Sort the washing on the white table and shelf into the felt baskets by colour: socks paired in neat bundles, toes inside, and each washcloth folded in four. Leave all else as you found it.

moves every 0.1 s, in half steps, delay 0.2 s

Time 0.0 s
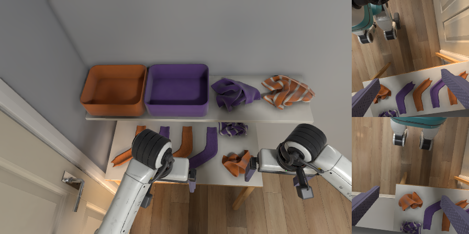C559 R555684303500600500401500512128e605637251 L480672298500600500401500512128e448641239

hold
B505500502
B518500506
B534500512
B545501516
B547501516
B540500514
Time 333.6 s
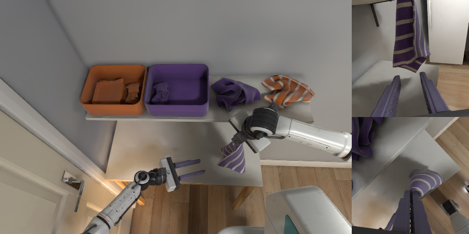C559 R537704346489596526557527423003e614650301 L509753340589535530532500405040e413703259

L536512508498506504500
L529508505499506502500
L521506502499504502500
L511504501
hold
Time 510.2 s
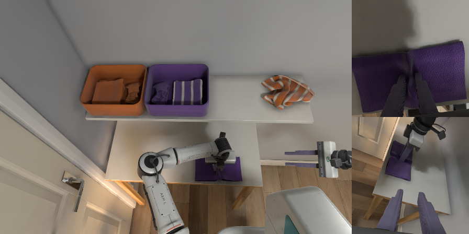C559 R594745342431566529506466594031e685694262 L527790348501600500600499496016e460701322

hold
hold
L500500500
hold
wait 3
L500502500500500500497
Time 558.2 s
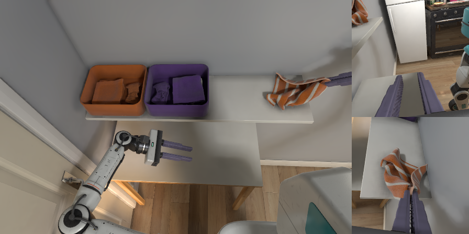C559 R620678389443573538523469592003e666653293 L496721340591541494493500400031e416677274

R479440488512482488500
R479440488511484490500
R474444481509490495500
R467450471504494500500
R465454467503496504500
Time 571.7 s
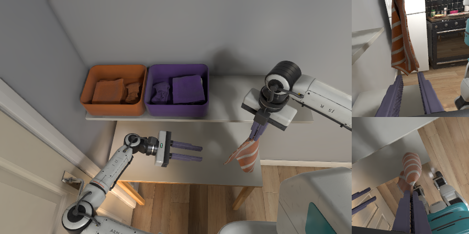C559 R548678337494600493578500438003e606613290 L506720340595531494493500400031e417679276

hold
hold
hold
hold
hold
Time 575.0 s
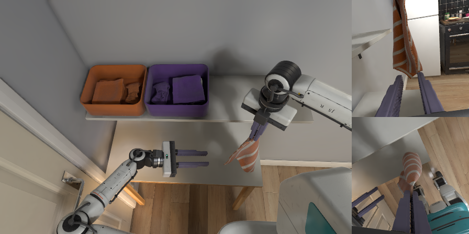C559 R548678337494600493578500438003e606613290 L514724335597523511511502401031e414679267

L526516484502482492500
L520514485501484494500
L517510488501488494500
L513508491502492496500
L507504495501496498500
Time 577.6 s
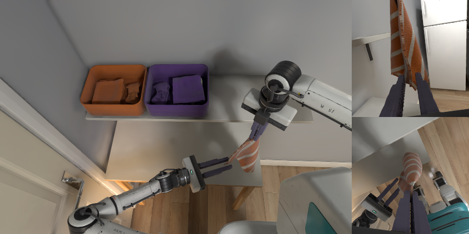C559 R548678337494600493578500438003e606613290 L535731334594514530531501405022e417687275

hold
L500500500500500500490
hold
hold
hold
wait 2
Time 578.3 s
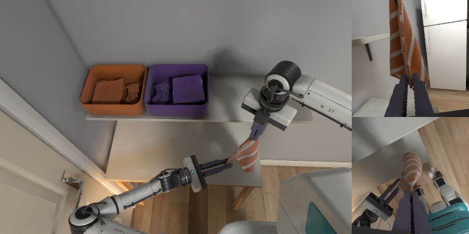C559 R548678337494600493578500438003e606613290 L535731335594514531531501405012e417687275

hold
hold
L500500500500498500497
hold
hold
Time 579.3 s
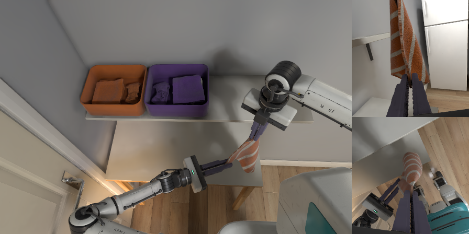C559 R548678337494600493578500438003e606613290 L535731335594514531531501405003e417687274

hold
hold
hold
hold
R504500500499504506500 L494496499501502507500
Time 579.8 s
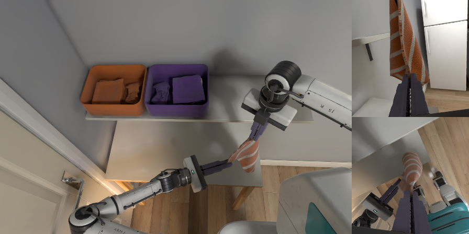C559 R548678337494600493578500438003e606613290 L535731335594514531531501405003e417687274

R512500499498508514500 L489488499500502513500
R520498496494512522500 L487480500501502521500
R523500493493514528500 L482478500501504525500
R522502495493514528500 L479476503501504525500
R520502496493514528500 L479478503501504525500
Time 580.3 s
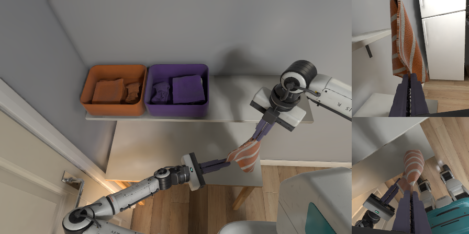C559 R551678336478597491572510431003e619613289 L531727334592527529528506404003e415680272

R520504496493514528500 L478476500501504525500
R520506496493514528500 L478476500501504525500
R518508495493514528500 L479478503502504528500
R513510495493514528500 L478478505502504528500
R513512495491514527500 L477478502500504527500
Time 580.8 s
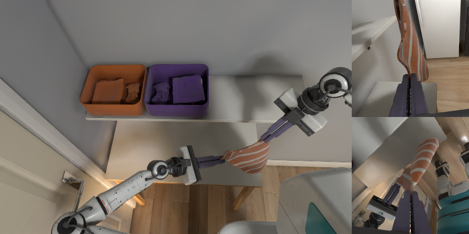C559 R557680335452587490558522421003e640618286 L525721335584548526522514404003e414673268

R512512497493514528500 L477476502500504527500
R511514496493514528500 L479476503503504526500
R509516495493514528500 L479476501503504526500
R506516496493514528500 L478476500500504527500
R506516496493514528500 L477476502500502527500
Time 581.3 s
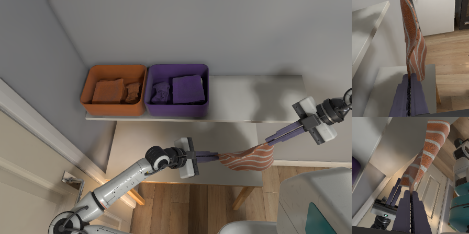C559 R560684334429570492539530413003e658629283 L519714335569568525514521403003e415668270

R504518495493514528500 L479476501503504526500
R502520496493514528500 L479478501503504526500
R500520496493514528500 L477478502500504527500
R499522497493516528500 L477476502500504527500
R497524496493514528500 L479476501503504526500
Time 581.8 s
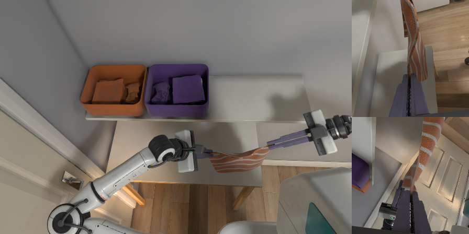C559 R560689332413549499518532407003e671644280 L512708336551583524505524403003e418660275

R495524497493514528500 L480478499503504526500
R494522499494514526500 L480482499501504525500
R495520497494512522500 L484482501501504521500
R495516497496508518500 L486484502501502516500
R495512497498506514500 L488490501500502513500
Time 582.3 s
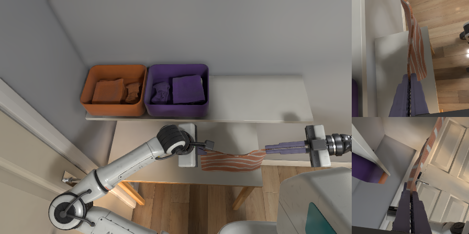C559 R559695332404526509498528404003e678660277 L507702336531592524496526404003e423651281

L494496499
R500502500499502502500 L500498500
hold
hold
hold
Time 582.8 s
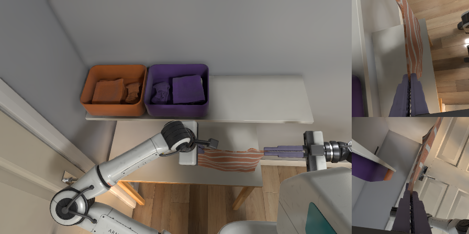C559 R558697332403520512493526404003e680665276 L505700336526594524494526404003e424648282

hold
hold
R500502500 L500502500
R500512500e499510502 L500512500e501512498
R500526500e500524500 L500528500e501528498
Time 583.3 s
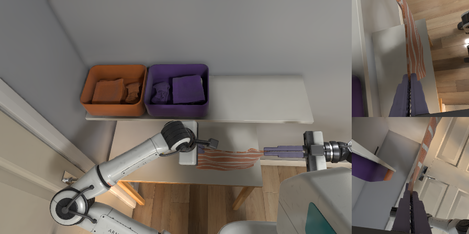C559 R558697331403520512493526404003e680665276 L506700336526594524494526404003e424648282

R500540500e500540500 L500540500e500540500
R500550500e499546502 L500548500e497544501
R500546500e499542502 L500546500e498542499
R500542500e500540500 L500542500e500540500
R500538500e500540500 L500538500e500540500
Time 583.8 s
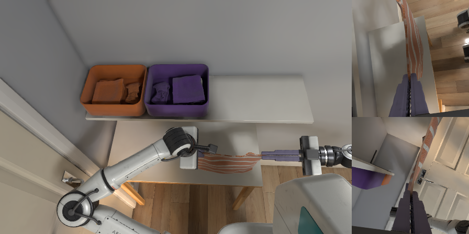C559 R558708332403519512493526404003e680675277 L506712336526594524494526404003e424658282

R500538500e500540500 L500538500e500540500
R500540500e500540500 L500540500e500540500
R500540500e500540500 L500540500e500540500
R500538500e500540500 L500538500e500540500
R500528500e501534498 L500528500e503536499
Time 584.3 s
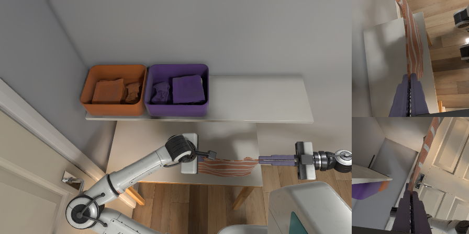C559 R558719331403520512493526404003e680687277 L506723336526594524494526404003e424670282

R500512500e501518498 L500512500e503520499
Re501504498
hold
hold
hold
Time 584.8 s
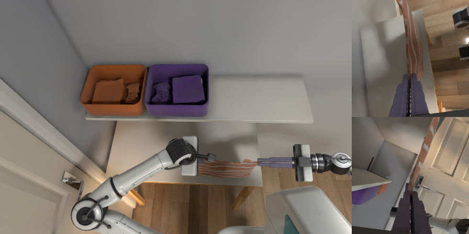C559 R558723331403520512493526404003e680691276 L506726336526594524494526404003e424674282

hold
hold
R501504489497500501500 L499504488497500501500
R500508478494500499500 L496508476493500501500
R499512466491500500500 L495512464491500500500
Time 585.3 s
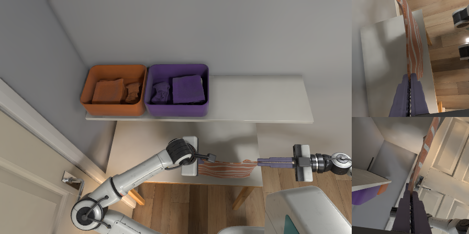C559 R558723331403519512494525403003e680691276 L506727335526594523494525403003e424674282

R499514457488500501500 L494516457488500501500
R499518455487500500500 L495516455487502500500
R499520460488500501500 L497518461488500501500
R498530477493498501500 L499532475493500501500
R501544494 L500544491
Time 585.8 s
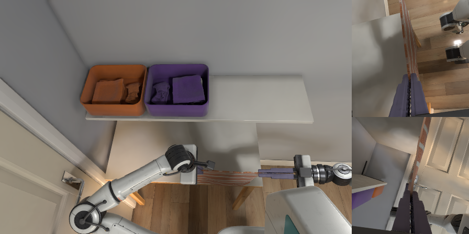C559 R558728320403520510493515401003e682693271 L504731324525596513494515401003e422677279

R500548500 L500548500
R500546504 L500546504e497508501
R501532521505502498500 L501532521507500499500
R501518538512502497500 L501516538513500500500
R502512546516500499500 L502510547513500500500
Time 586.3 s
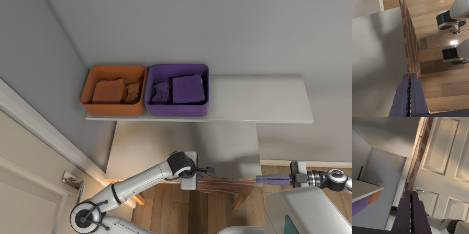C559 R558739321402520510494516401003e681699274 L504742325525596514493516402003e421681280

R503508548516500499500 L502508550514500498500
R503506548513502500500 L502506550516500499500
R504504546513502500500 L503504548516500499500
R504504546514500498500 L505504549513500500500
R504508546514500498500 L503506548512500499500
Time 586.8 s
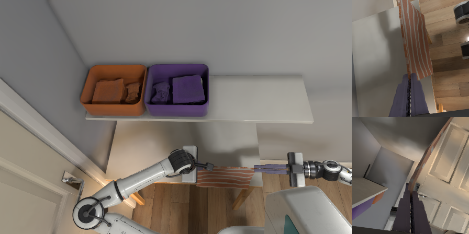C559 R559741334403519512494530405003e678702280 L505744338526593527493530405003e422681283

R503516544512502499500 L503514544512500499500e503496508
R502524541511502501500 L502522541512500499500
R502526541511502501500 L502524541512500499500
R503526539512500499500 L502528541512500499500
R503526539510500498500 L502526541512500499500
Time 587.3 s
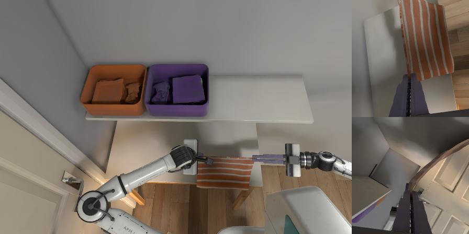C559 R560746346403518515494540409003e675706286 L506749351527589536493539408003e424681287

R503526539510500498500 L503526539512500499500
R501530538512502499500 L502528537513500500500
R502532537513502500500 L502528537513500500500
R503532535513502500500e479522521 L502530537514500498500
R503532535512500499500e479518521 L502532537514500498500
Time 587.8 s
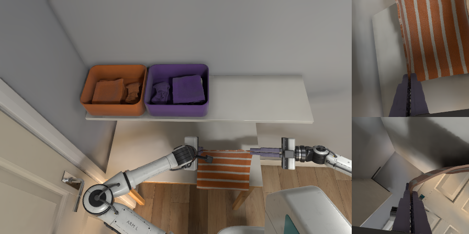C559 R560754356403518517494550414003e670712292 L507757362527584546494550413003e426684291

R502532537512500497500 L502530537512500499500e511512519
R502530537512502499500 L502528537512500499500e511512519
R502526532509502500500 L501524534512500499500e508512515
R502522528507500499500 L502522528507500499500
R502516523507500499500 L500516522504500500500
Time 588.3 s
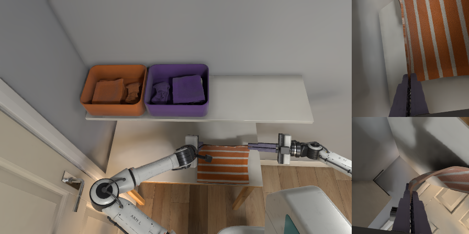C559 R561762366403516519494559419003e663718297 L507765372528578555494559420003e428688296

R501512516 L501512516504500500500
R501508507 L500506509
hold
hold
hold
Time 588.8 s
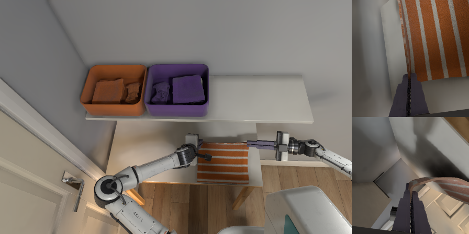C559 R561765370403516519495561421003e661721299 L508768375528577557494561421003e430690298

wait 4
R497500492 L498502490503498499500
R495502482 L497504479
R496508471 L495508469500500500500
R497514465 L495512464
R496518462 L497518461
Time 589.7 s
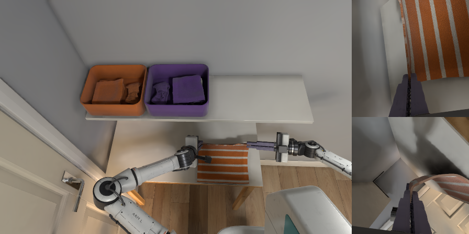C559 R561766367403516519495561421003e663721297 L507768372528576559495562422003e428691296

R496520462 L499520462e483528481
R498520463 L498522463e485528481
R498522463 L497522465e491518487
R500524464 L497524465
R499528466 L499526466
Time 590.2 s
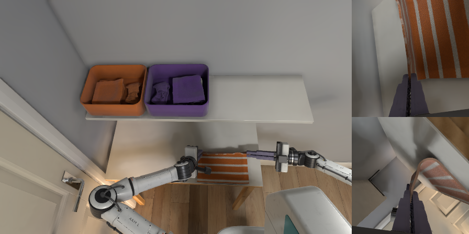C559 R560771357403516519494561421003e666724292 L506774362528576558495562422003e424697291

R497528465 L497530465
R496526467e506508492 L498528468e491528482
R498528468e507516486 L499526466
R498526468 L497526465
R498524463 L499524466498500499500
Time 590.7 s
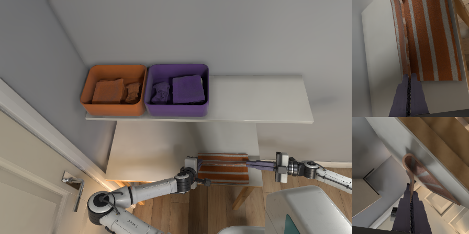C559 R559778347403516519494561421003e668728287 L506781352528576558495562421003e421703287

R498522463497500501500 L497522465496500500500
R499516466493500501500 L497516465493500501500
R499510470493498501500 L499512466493500501500
R499508475494498499500 L497510474493500501500
R498506481496500500500 L498508481493500501500
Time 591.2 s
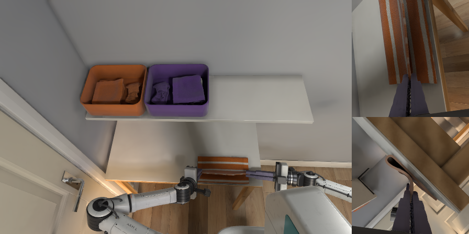C559 R559784338403516519494559419003e670731283 L505787343528578555495559419003e420705284

R500504491
hold
R500500500498500499500
L500500500
hold
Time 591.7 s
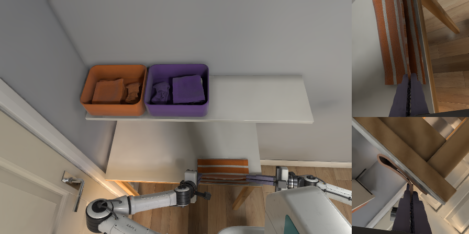C559 R558785335403517518494556418003e671731282 L505788339528581552494556417003e420705283

R500500500
R500500500500500500511 L500500500500500500511
R500498500 L500498500
R499496497 L499496497
hold
hold
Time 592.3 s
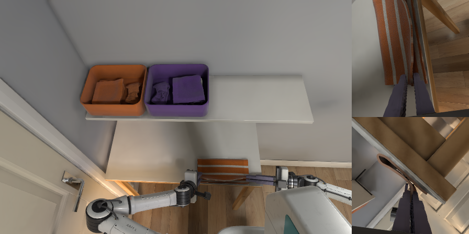C559 R558785334403517518494556417011e671731282 L505788339528581552494556417014e419705283

hold
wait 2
R510500498 L489500499500500500503
R522498495497500501504 L479498498498500499500
R532496493495500502500 L468496498494500499500
R538492494491500500500 L461494499490500502500
